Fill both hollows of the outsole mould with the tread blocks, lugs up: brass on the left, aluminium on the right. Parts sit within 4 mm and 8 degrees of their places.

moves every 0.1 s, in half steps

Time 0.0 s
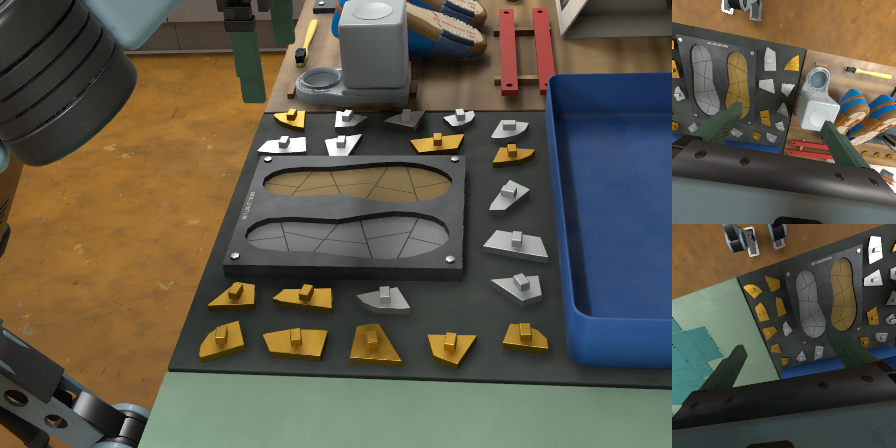C536 R474599449499600500518500598110e446559378 L481600538500600500519500598110e416557579

hold
R497500486
R492500465
R487500437
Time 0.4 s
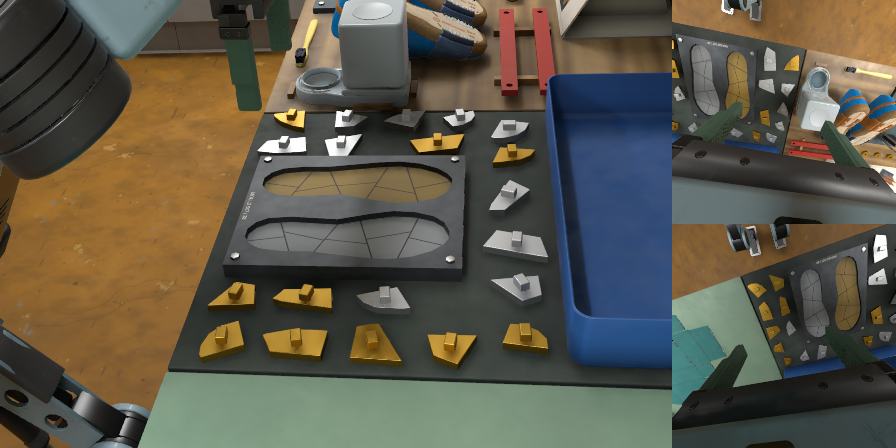C536 R473599444499600500518500598110e446559375 L481600538500600500519500598110e416557579

R484500415
R481500405
R480500403e472506410
R480500403e467508414
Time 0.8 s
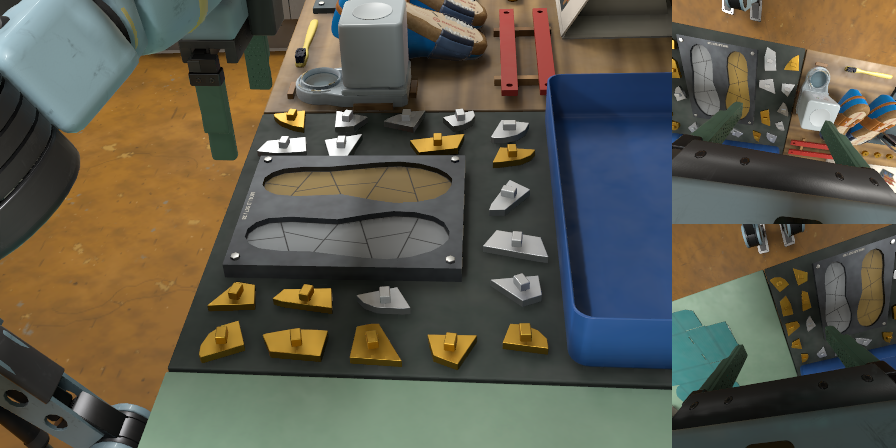C536 R469599423500600500518500598110e441561356 L481600538500600500519500598110e416557579

R481500405e462508418
R480500403
R482500403
R484500415
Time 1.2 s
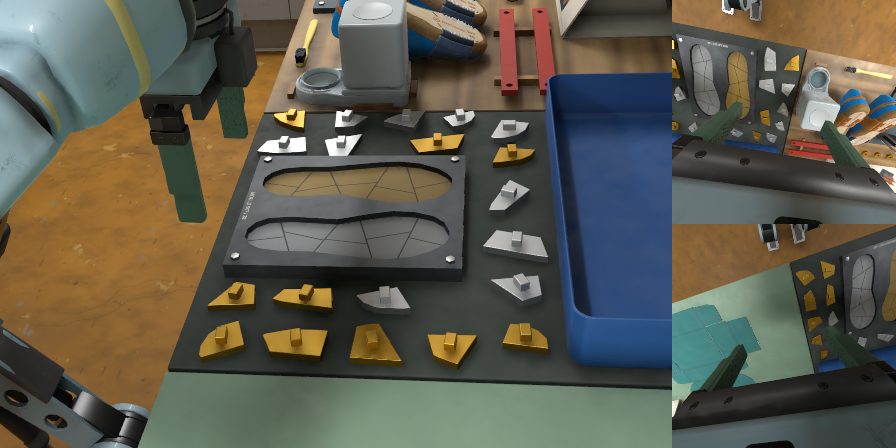C536 R465599402500600500518500598110e432564337 L481600538500600500519500598110e416557579

R487500435
R491500461
R497500484
hold
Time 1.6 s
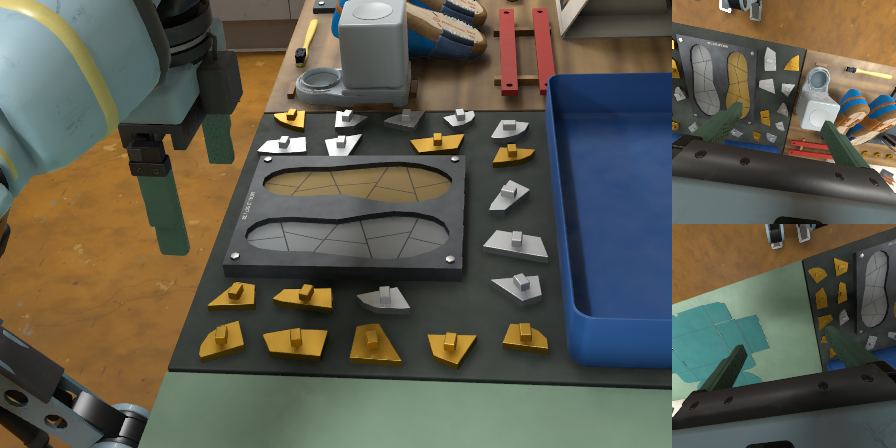C536 R463599395500600500518500598110e427567330 L481600538500600500519500598110e416557579

hold
hold
B500497499
B498491497
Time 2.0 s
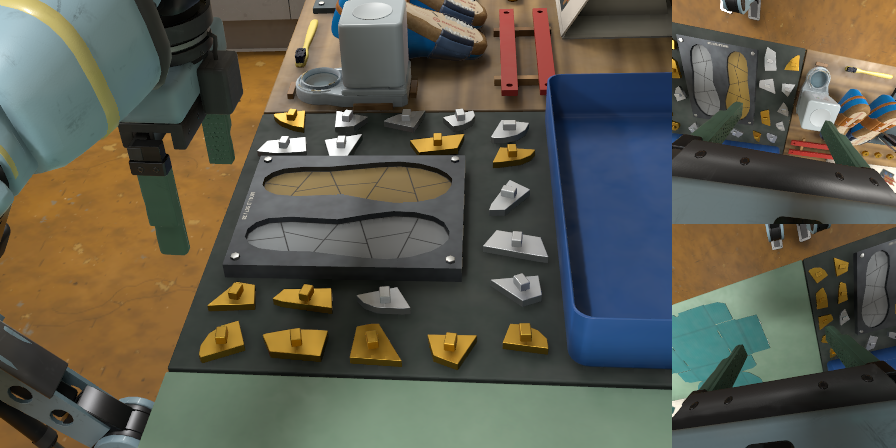C536 R463599394499600500518500598110e427567330 L481601537500600499520501598110e416557578

B496483494
B495476492
B495472490
B494471490
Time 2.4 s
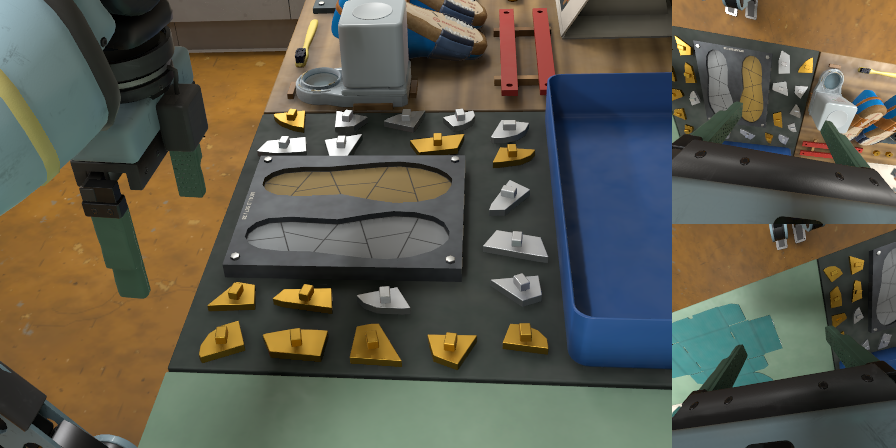C536 R457599381500600500521500598110e421567320 L478600523500600500522500598110e416557568

B495474491
B496480494
B498489496
hold
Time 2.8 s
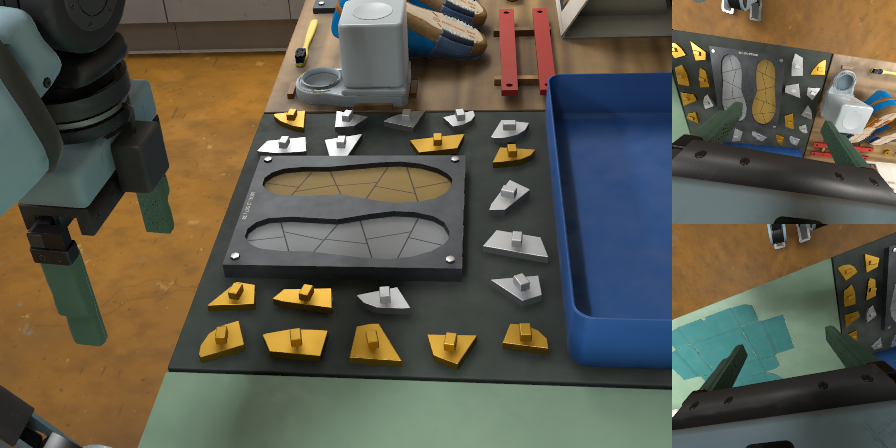C536 R453599372500600500523500597110e414567310 L477600514500600500524500597110e415557559

hold
hold
hold
hold
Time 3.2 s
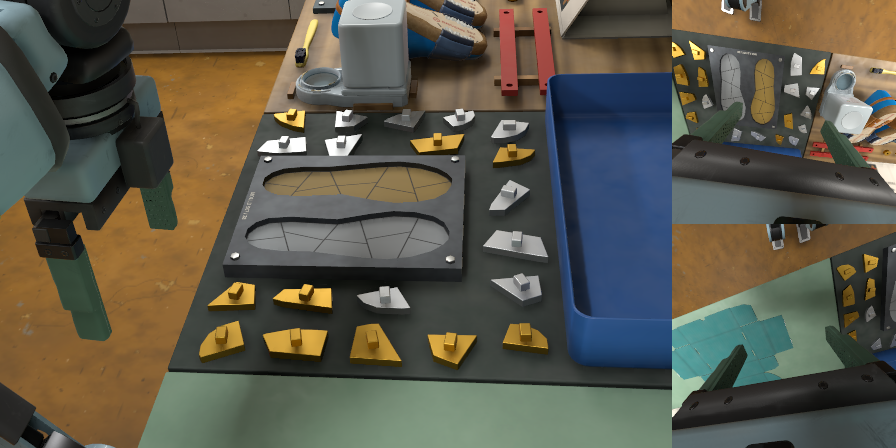C536 R454599373500600500523500597110e415567311 L477600515500600500524500597110e415557559

hold
hold
hold
hold
L499504503498500501500
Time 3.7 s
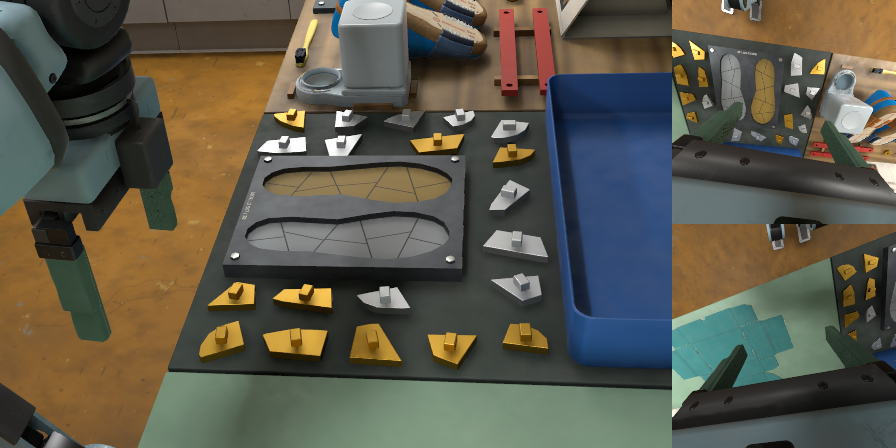C536 R454599373500600500523500597110e415567310 L477600515500600500524500597110e415557559

L498508507496498501500
L499512511496498499500
L497516511494498500500e490520514
L496522512492496501500e489526516
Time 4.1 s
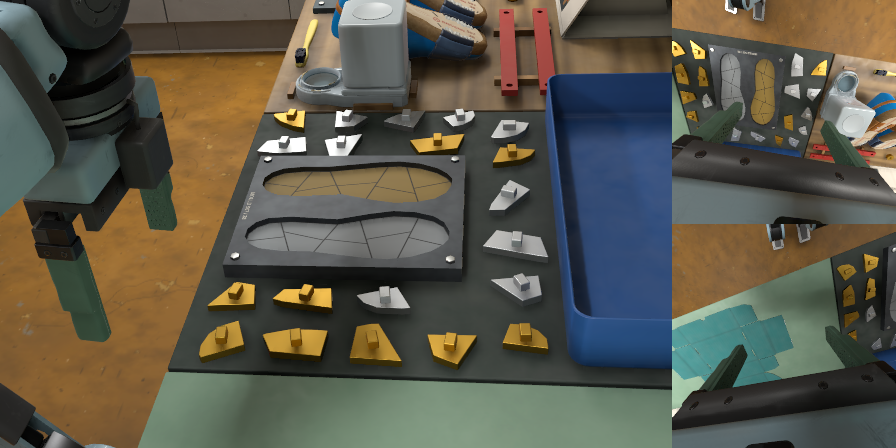C536 R454599373499600500523500597110e415567310 L477603517500600496523504597110e414561561

L496528512490496501500e490536520
L497534511485498501500e491544522
L498540507484498501500e492550522
L498544501484500501500e496556520
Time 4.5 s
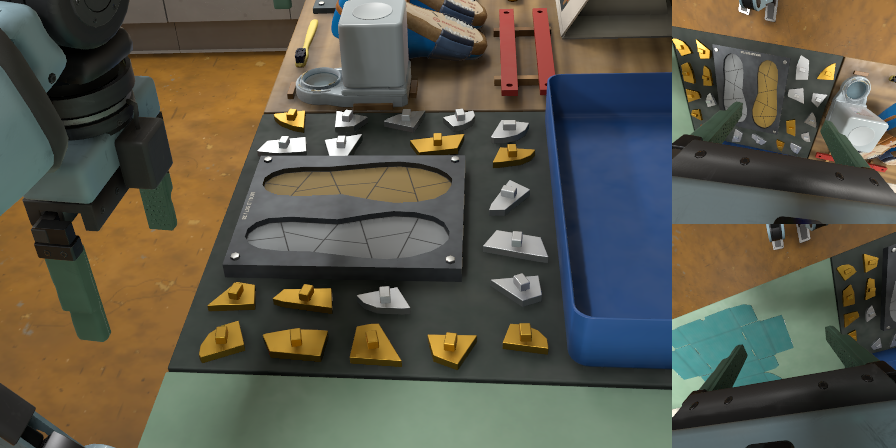C536 R454599373500600500523500597110e415567310 L476610519499599486520514597110e412570566

L498548494484502501500
L501552483482504502500
L501556470482506502500e512570511
L503556459480510503500e521576506
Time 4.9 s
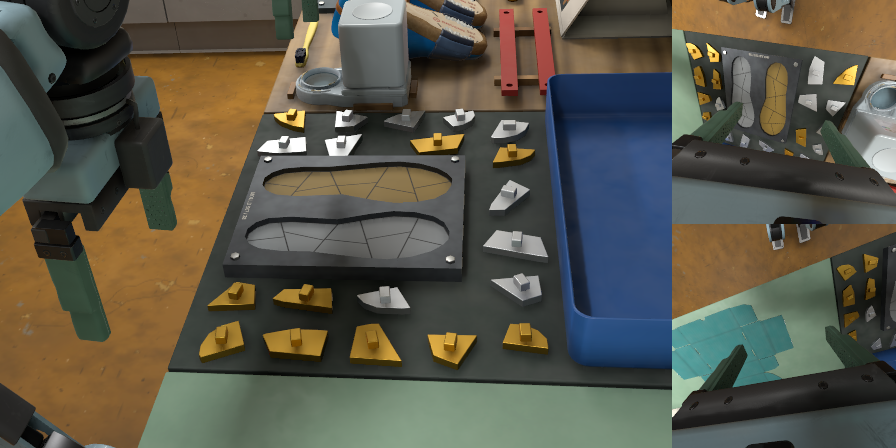C536 R454599373500600500523500597110e415567310 L476621515497596472523528593110e413585569

L505552446480514503500
L504550431482516502500e542574492
L504548417482520502500e547574484
L504540406483524499500e555564475
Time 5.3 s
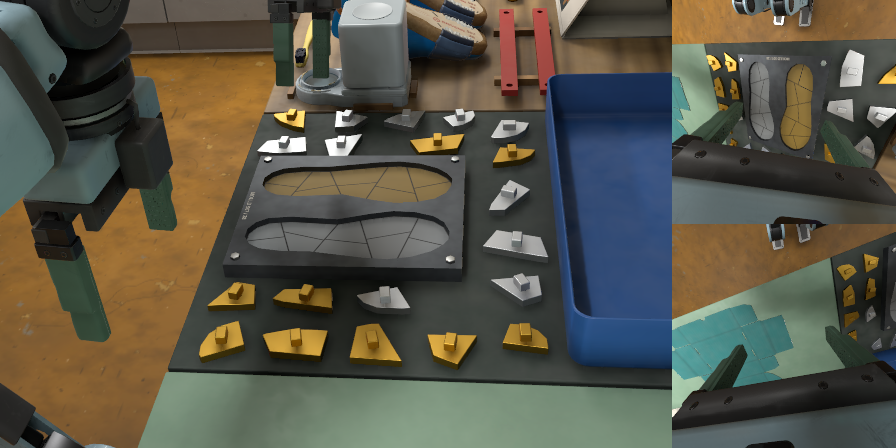C536 R454599373500600500523500597110e415567310 L477632501491591459533541585110e421602568

L499532397485528499500e563556466
L494526388486532496500e568548458
L488518384490534495500e572542451
L484512383494536494500e576526443
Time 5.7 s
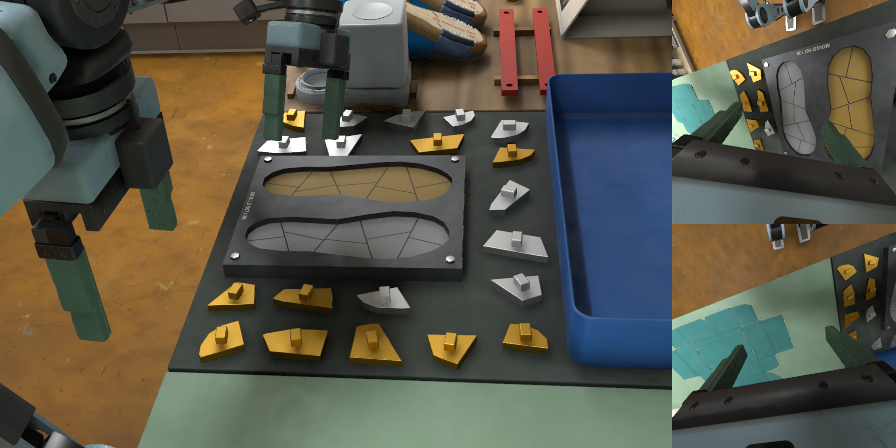C536 R454599373500600500523500597110e415567310 L476638477483587454553548570110e436613558

L476508386495538491500e575512439
L471504389499538490500e573502435
L466500398503538489500e572488432
L462498405504538486500e567478429
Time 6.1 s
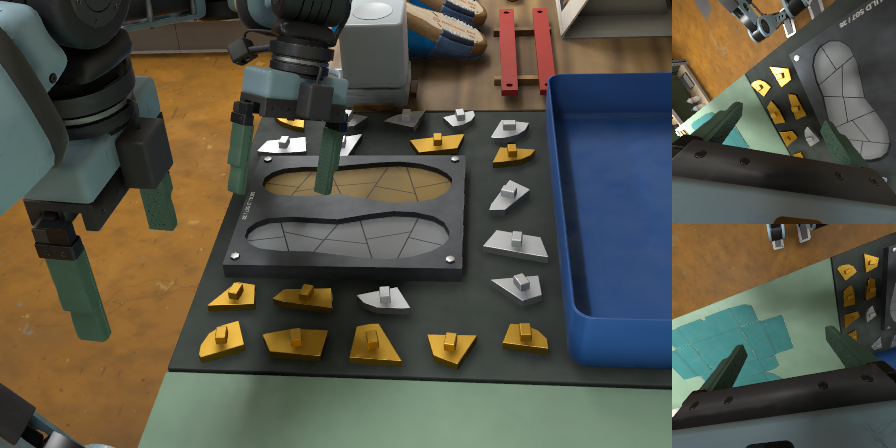C536 R454599373499600500523500597110e415567310 L469639453476588459574544551110e453613543

L459500417506538485500e560472427
L459504427509536482500e554464427
L460506437511534482500e546456430
L464506449513532483500e540452430
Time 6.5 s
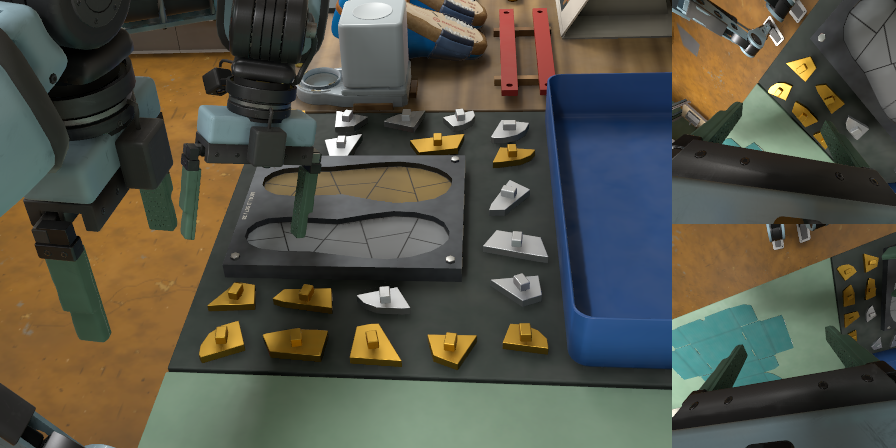C536 R454599373499600500523500597110e415567310 L460640437478593472590530531110e465605527

L468508460513530483500e532448437
L471512470513526483500e524448439
L475510477513524483500e518450447
L480510484513522483500e513452451
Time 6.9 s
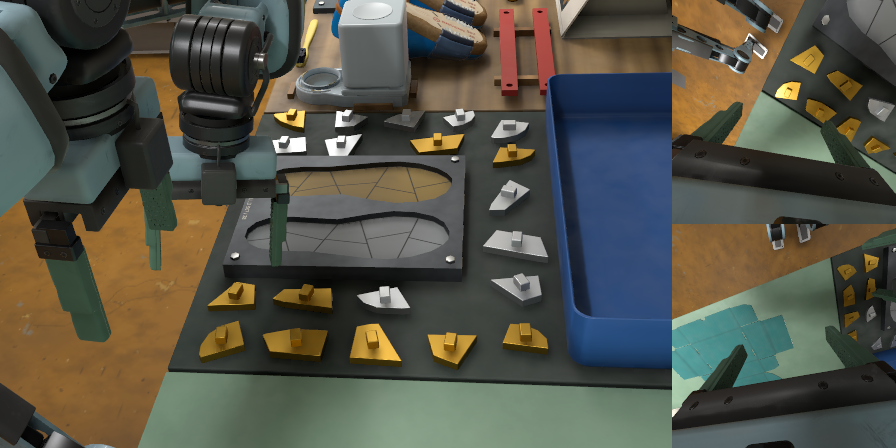C536 R454599373499600500523500597110e415567310 L454642430486598486598516513110e471594514

L486510490514518485500e509456457
L489510493513514487500e506464462
L492508496511512488500e504468469
L496508499508510491500e500474475
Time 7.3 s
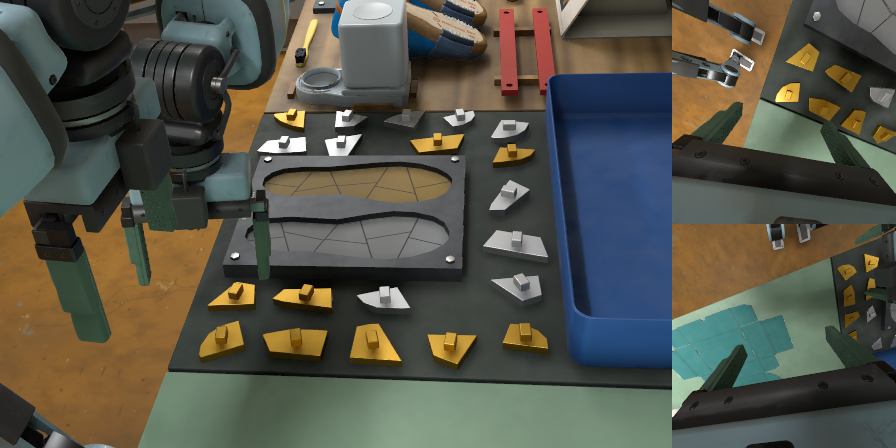C536 R454599373499600500523500597110e415567310 L451645428496600496600504502110e472586505

L497504499506508494500e500478481
L498504501505506496500
hold
hold
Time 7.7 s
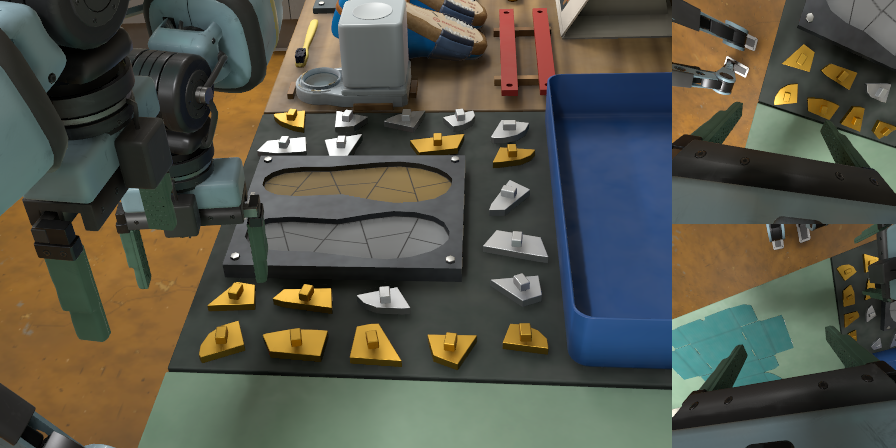C536 R454599373500600500523500597110e415567310 L451646428499600500600501498110e472583502

hold
L501524502499500498460
L503552503499500498460
L504570505502500499460
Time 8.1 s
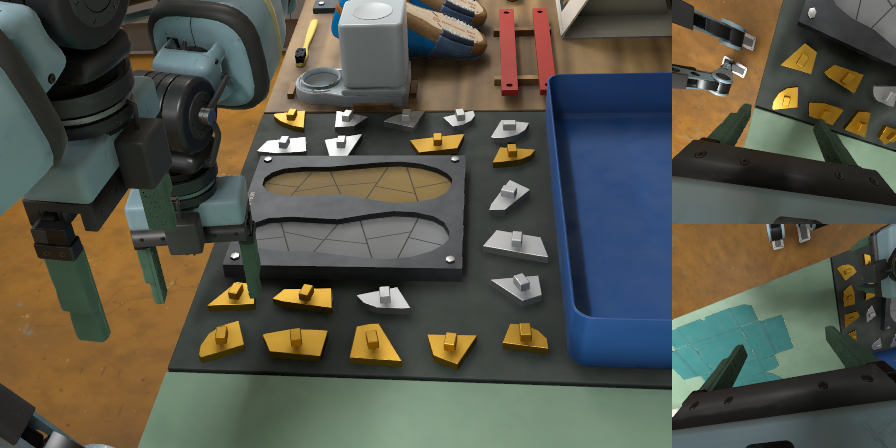C536 R454599373500600500523500597110e415567310 L451653428500600500600500498080e473586502

L504570505502498499460e505532496
L503544503500498500460
L501514502500500500469
L500500500
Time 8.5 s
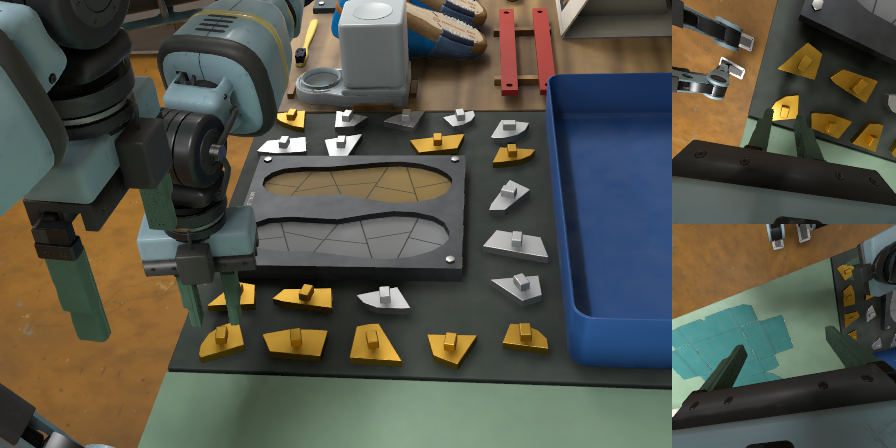C536 R454599373500600500523500597110e415567310 L452661429500600500600500499027e473591502

hold
hold
L500504500
L500510500
L500512500500498500500
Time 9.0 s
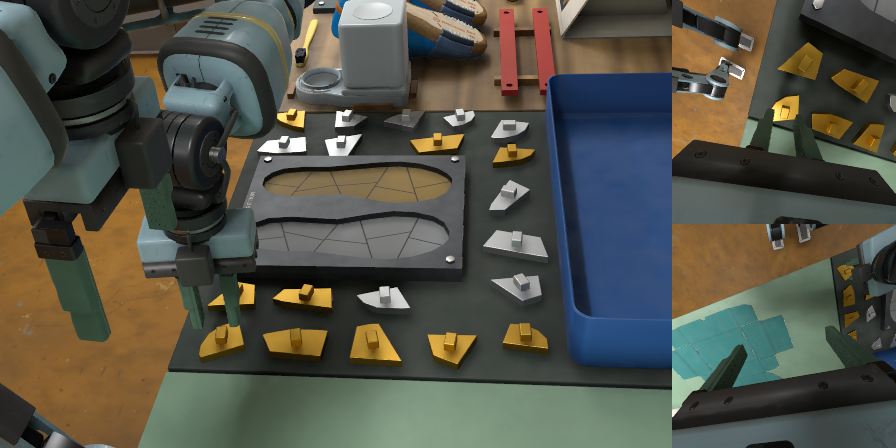C536 R454599373500600500523500597110e415567310 L452662429500600500600500498027e473591501

L500512500
L502510499
L502510499
L500512500
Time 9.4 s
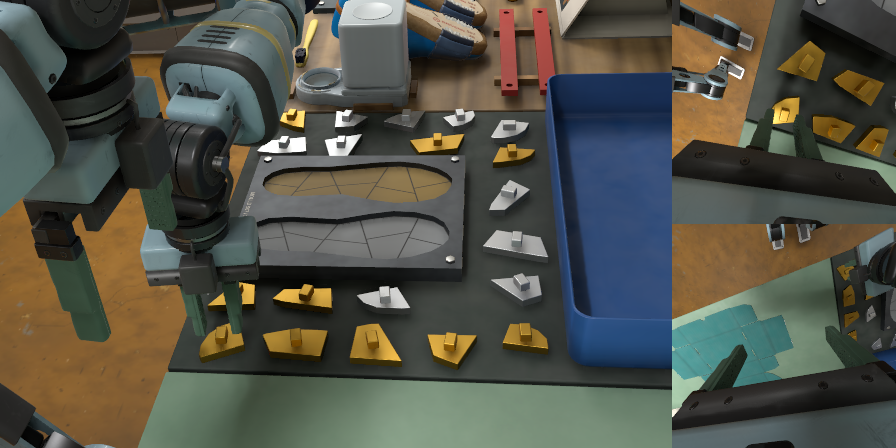C536 R454599373500600500523500597110e415567310 L452664429500600500600500499027e474593501

L500512500
L500510500
L500512500
L500512500
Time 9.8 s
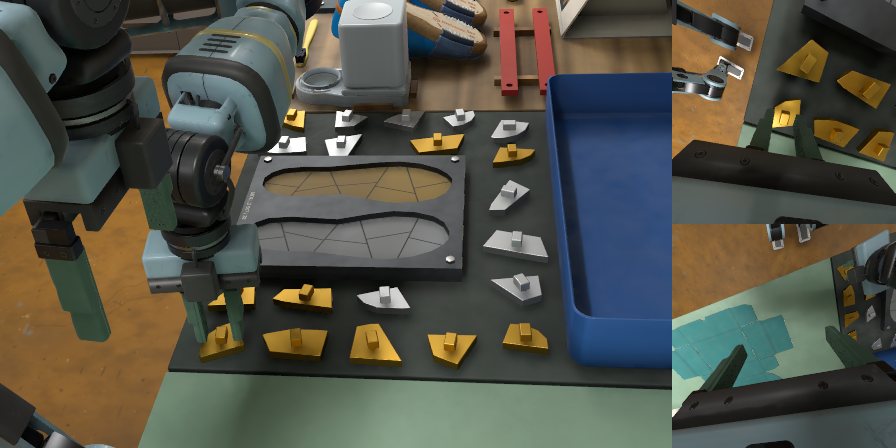C536 R454599373500600500523500597110e415567310 L452666429500600500600500499027e474595501

L500512500
L500510500
L500500500
hold
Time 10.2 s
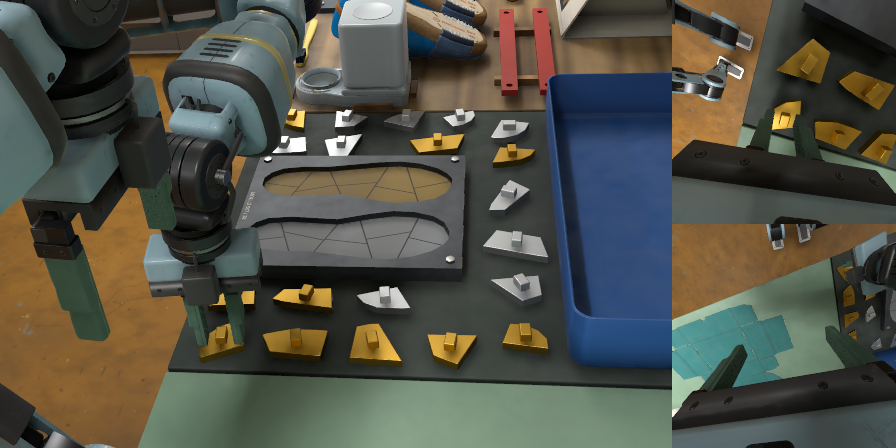C536 R453599373500600500523500597110e415567310 L452667429499600500600501499028e474595501

hold
hold
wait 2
L500500500500500500472
hold
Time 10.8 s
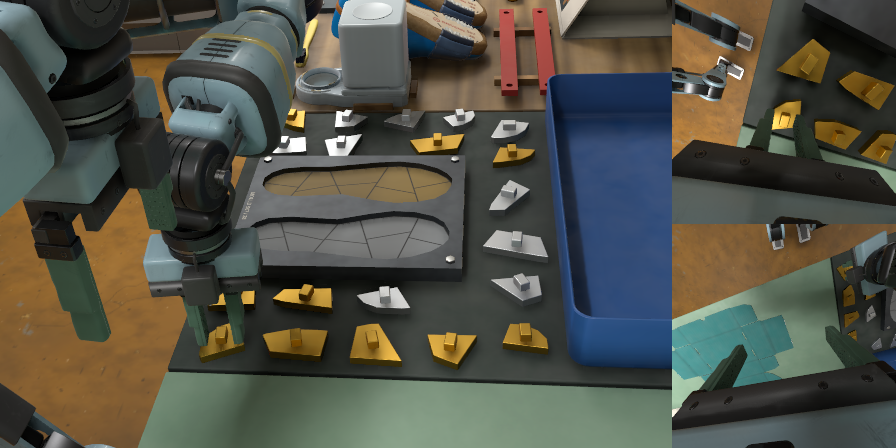C536 R454599373500600500523500597110e415567310 L452667429500600500600500499024e474595501

hold
hold
L500492500
L500466500
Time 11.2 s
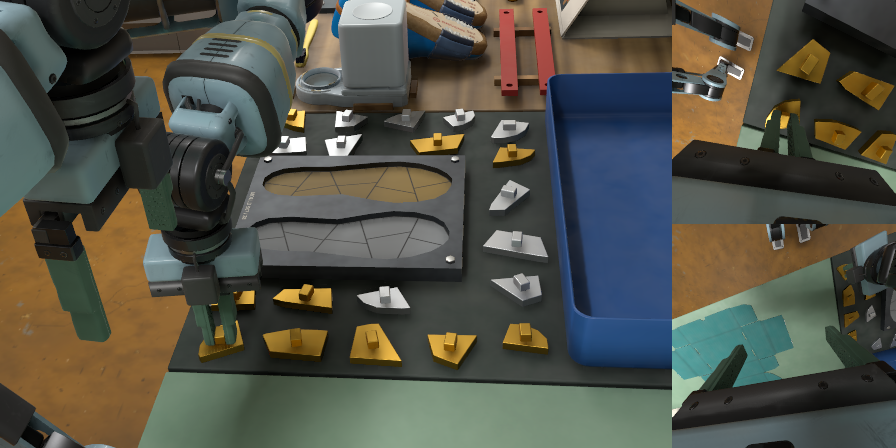C536 R454599373499600500523500597110e415567310 L452667429499600500600501499011e474595501

L506442504499492498500
L519438519500472500500
L535450537500450500500
L554468554500424500500e482480567
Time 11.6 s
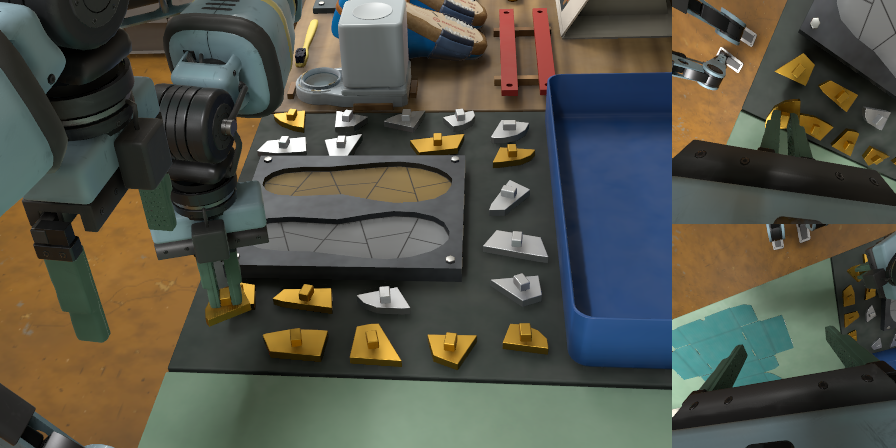C536 R454599373500600500523500597110e415567310 L456655433500600500598500520011e472589508

L566484564498408501500e475486578
L570492569500404500500
L570494569500402500500
L570496569500402500500
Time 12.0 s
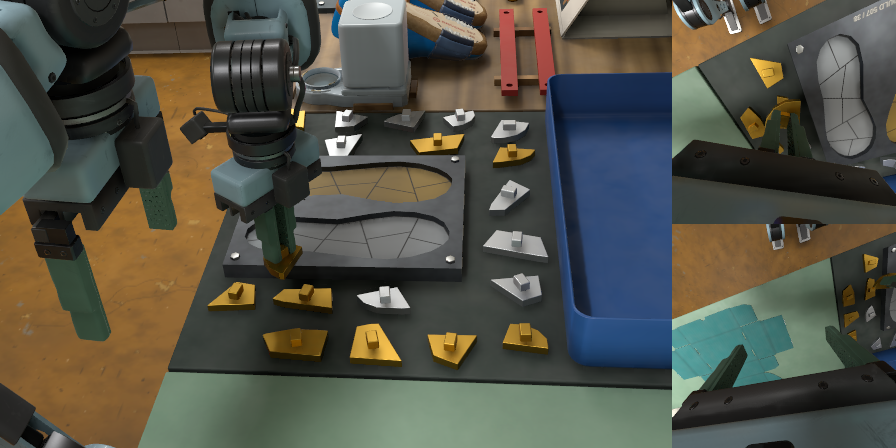C536 R454599373500600500523500597110e415567310 L471653447499600500561501579011e467588524

L570494569501404497500e474500553
L568496570502402499500e475498546
L569498568500402500500e475500540
L569500568499402498500e478502535
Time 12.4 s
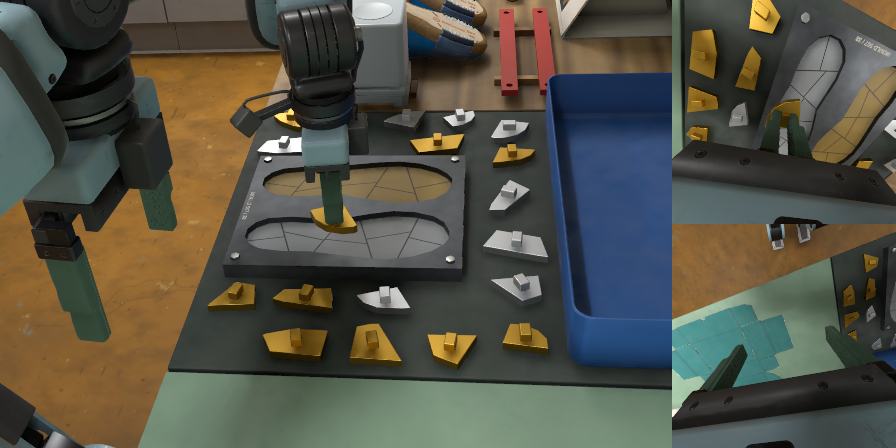C536 R454599373500600500523500597110e415567310 L486652462499600500491500600011e461588535

L570500569501404497500e480504530
L570502569500404500500e486506522
L569504568500402500500e487504517
L567504568502402499500e493502511
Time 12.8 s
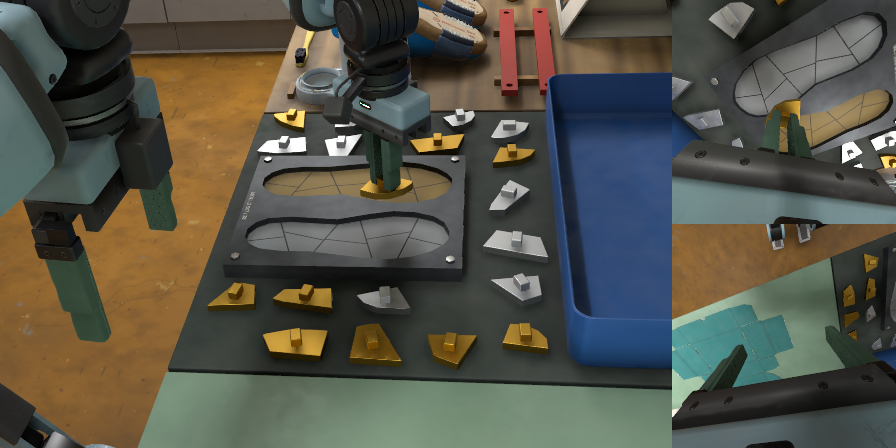C536 R454599373500600500523500597110e415567310 L501653477499600500426500568011e457589540

L564506565502408499500e496504506
L553506552499426498500e499504503
L537508536499446498500
L516522518502472499500
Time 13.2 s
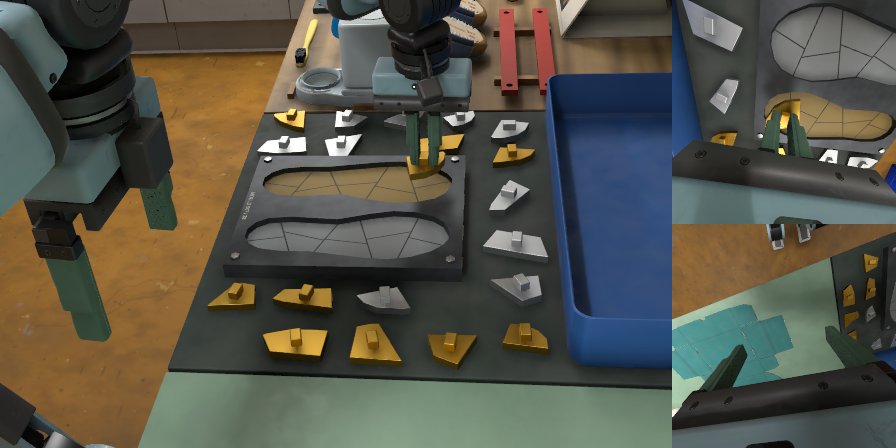C536 R454599373500600500523500597110e415567310 L513654489500600499401500517011e457590541

L504530505
L499520498
hold
hold
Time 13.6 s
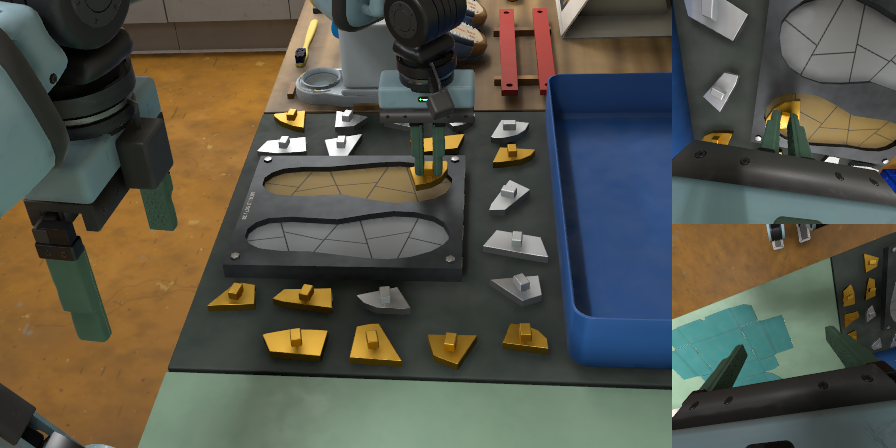C536 R454599373500600500523500597110e415567310 L514659489500600500401499513011e457592540

hold
L500498500
L500500500
L502504499497502499500
L504508499
L504510499
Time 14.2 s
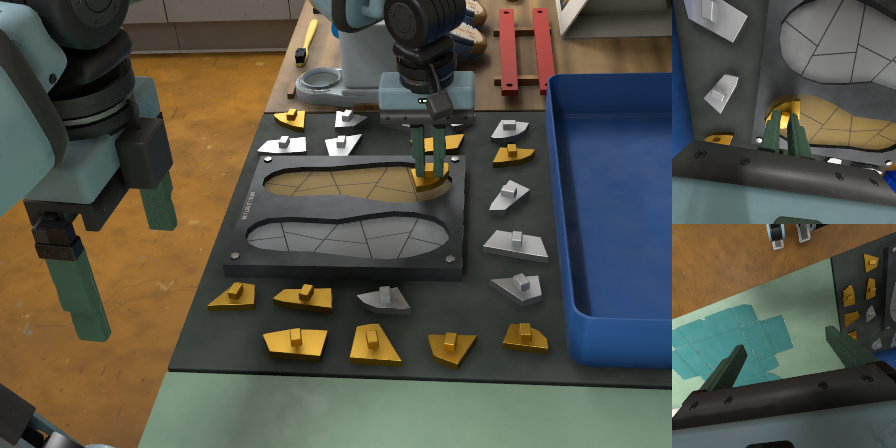C536 R454599373500600500523500597110e415567310 L514660489500600499401500514011e457593540

L502510499
L500510500
L500510500
L502510499
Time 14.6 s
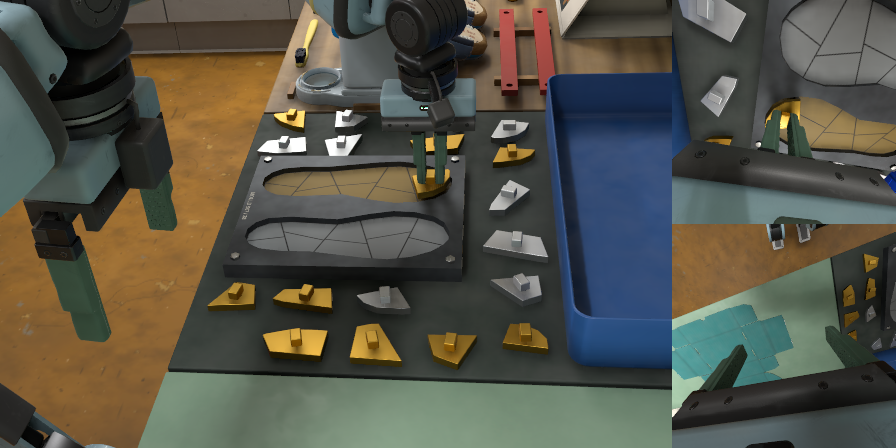C536 R454599373500600500523500597110e415567310 L514662489500600499401500514011e458594540

L505508496
L503506497
hold
hold
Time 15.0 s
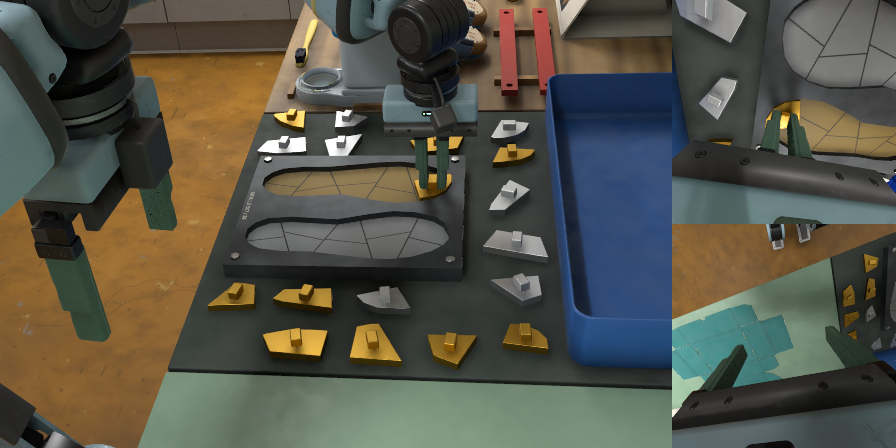C536 R454599373500600500523500597110e415567310 L515664489500600499401500514011e458594539

L500500500498502501512
hold
L500502500500500500500
L500486500
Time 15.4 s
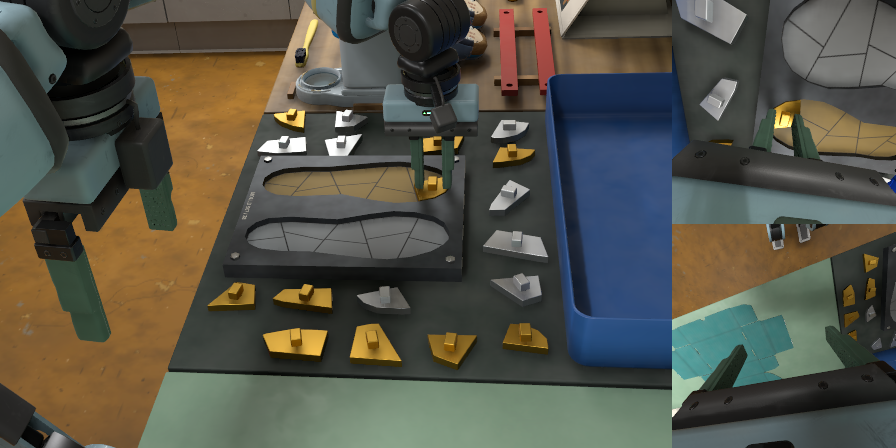C536 R454599373500600500523500597110e415567310 L515664488500600499401500515023e458594539

L500462500
L489456512
L473474532500502500500e472486535
L455490553500504500500e456492551
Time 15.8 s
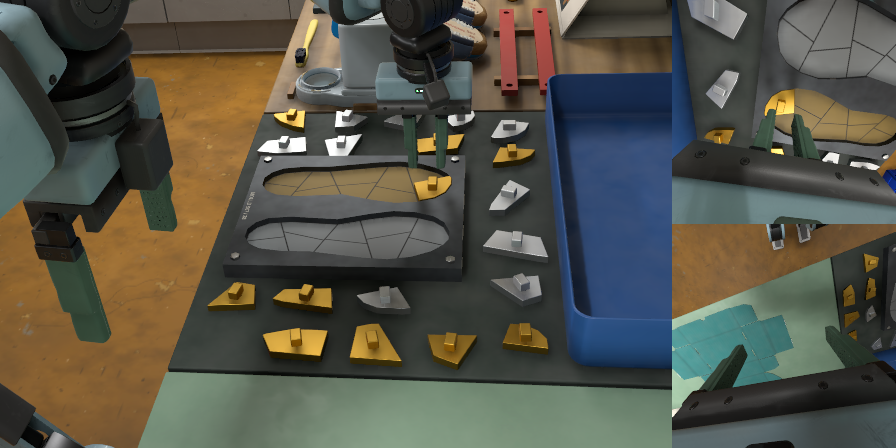C536 R454599373499600500523500597110e415567310 L512657492500600499401500515023e455592543

L439492571500504500500
L431494582500504500500
L427500586500506500500
L431502582500506500500
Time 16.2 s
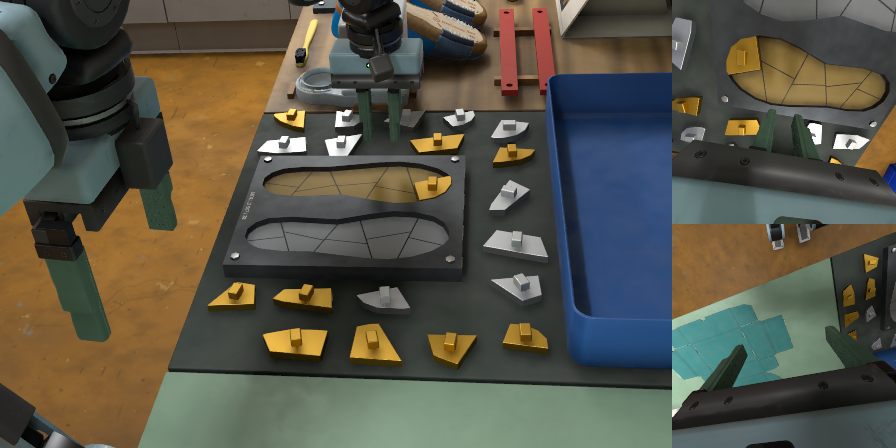C536 R454599373499600500523500597110e415567310 L498656509501600499402501519023e438593558

L429504583501506502500
L429510583501506502500
L429514583501506502500
L429518583
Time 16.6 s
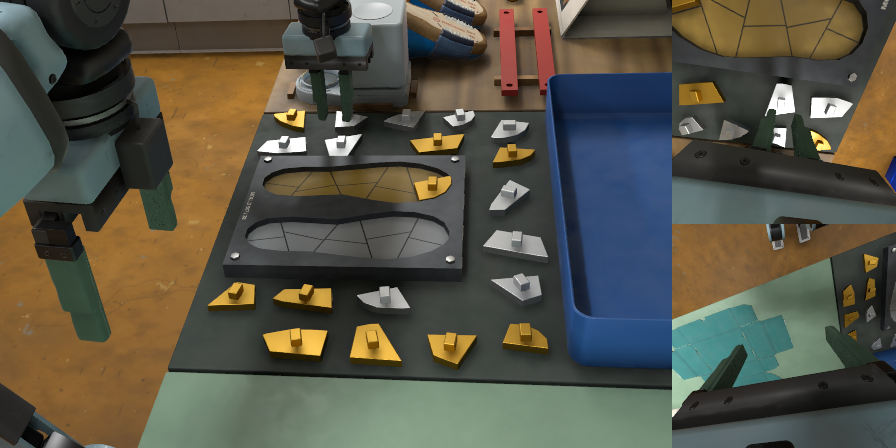C536 R454599373499600500523500597110e415567310 L483657527501600499403501524023e417598569

L429522583500504500500e399526521
L438522572500506500500e410526515
L451518556
L470512535501502502500
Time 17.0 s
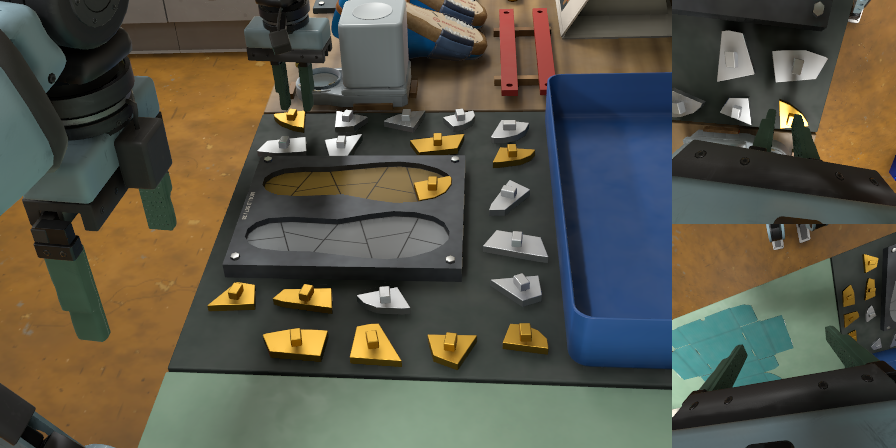C536 R453599373500600500523500597110e415567310 L469662542501600499404501527023e398603573

L488506515
hold
hold
hold
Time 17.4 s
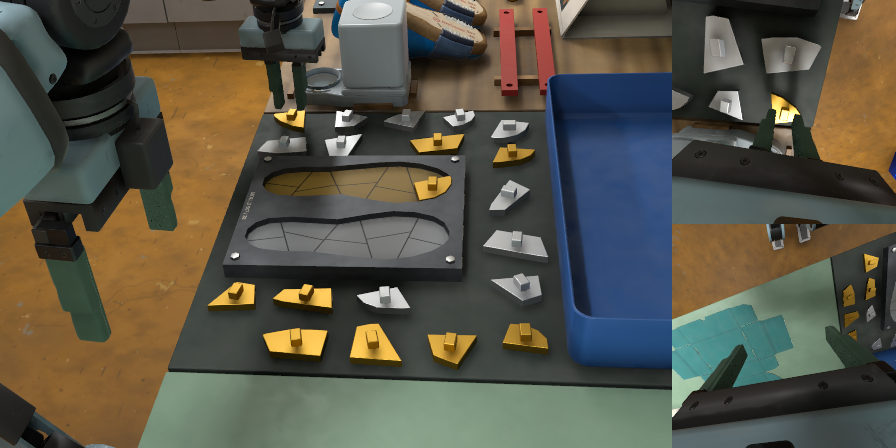C536 R454599373499600500523500597110e415567310 L468663544500600499404501527023e396603573

L500510500502502499500
L501520502
L501520502
L500514500
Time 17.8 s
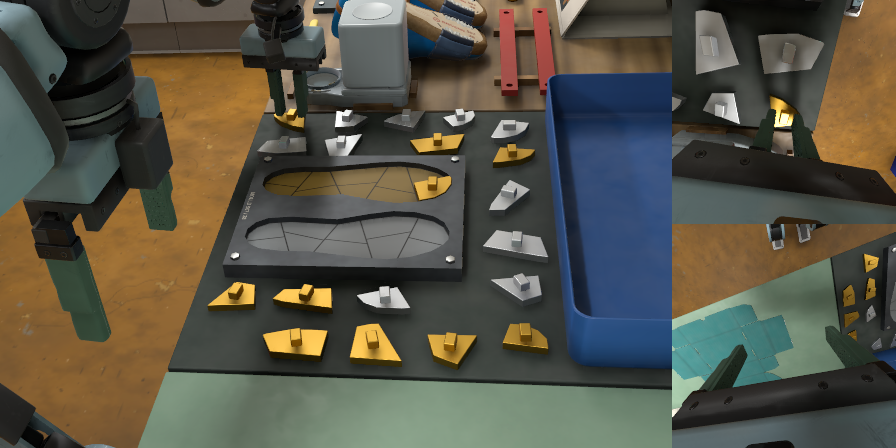C536 R454599373500600500523500597110e415567310 L468666545501600500404501528023e396603573

L500508500
hold
hold
hold
L500500500500500500477
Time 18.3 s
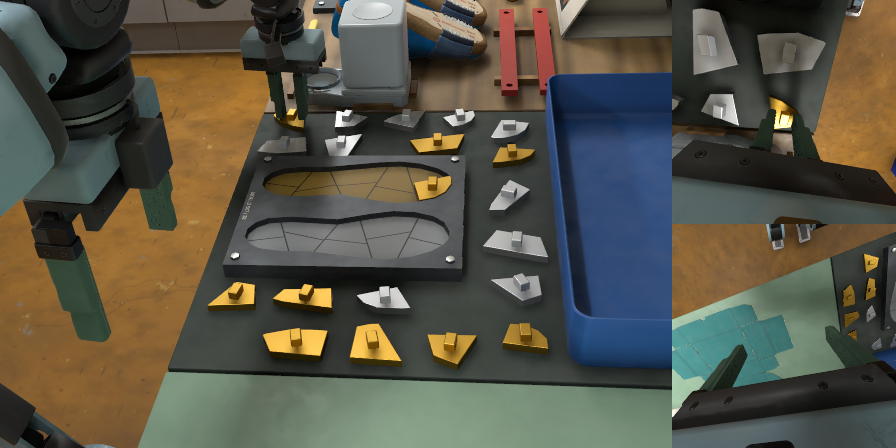C536 R454599373500600500523500597110e415567310 L468667545501600500404501528023e396603573

hold
hold
hold
L499484498
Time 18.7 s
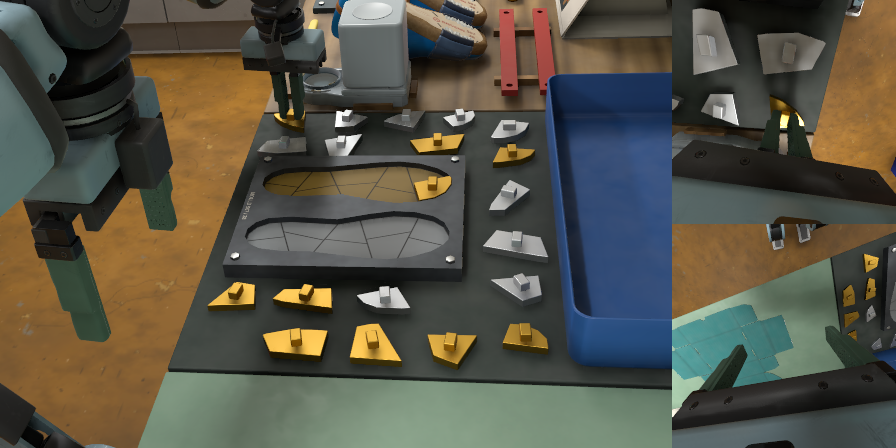C536 R454599373500600500523500597110e415567310 L468666545500600500404500528011e396603573

L499456498
L508440493500512500500
L519442481500534500500
L532456468500560500500
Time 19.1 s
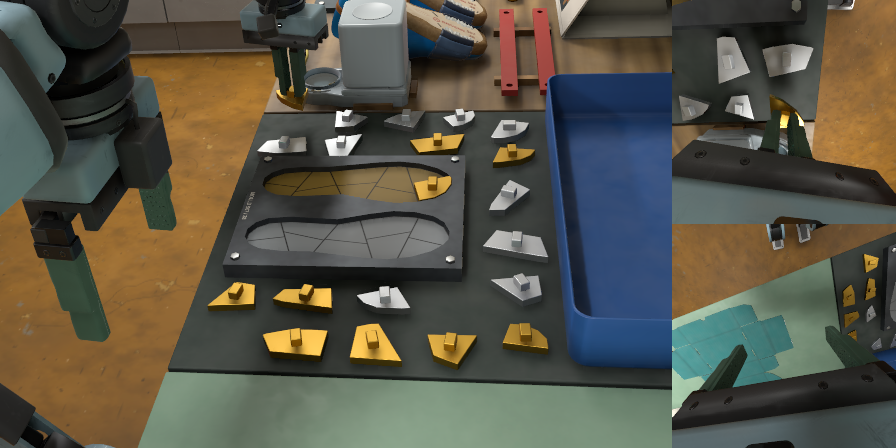C536 R453599373500600500523500597110e415567310 L471655542501600500410501545011e398602573

L544476456500582500500
L551490449500592500500
L549494446500596500500
L550494447500598500500
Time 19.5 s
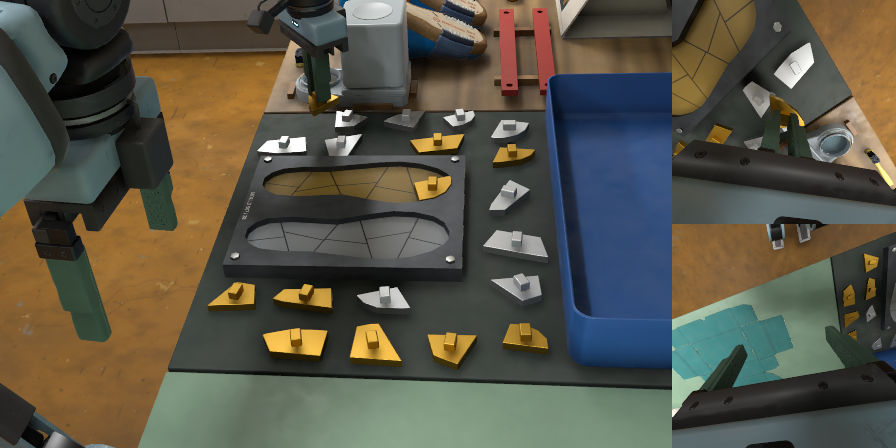C536 R454599373499600500523500597110e415567310 L481652531500600500460501592011e412599571

L550496447500598500500
L550498447500598500500
Re500500500 L550498447500598500500e564482472
L550500447500598500500e565480468
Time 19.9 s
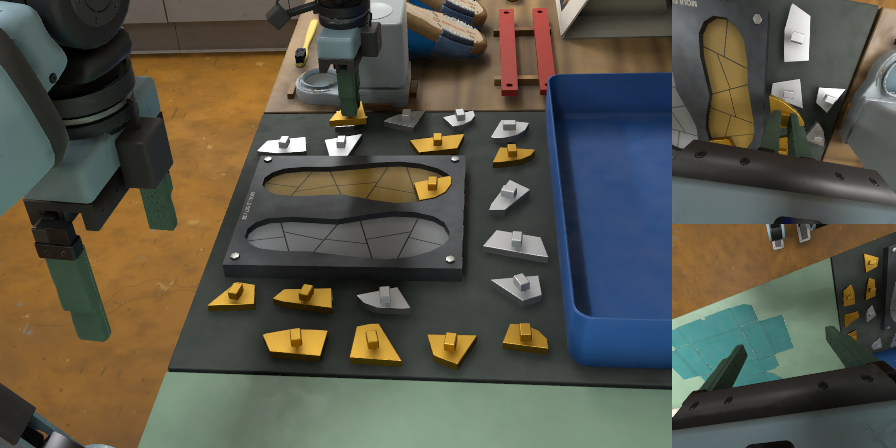C536 R454599373500600500523500597110e415567310 L492652519500600500532500595011e427596565

L550498447499598498500e562484464
L548504448500598500500e559488463
L550504447500598500500e558488459
L550506447499598498500e557490458
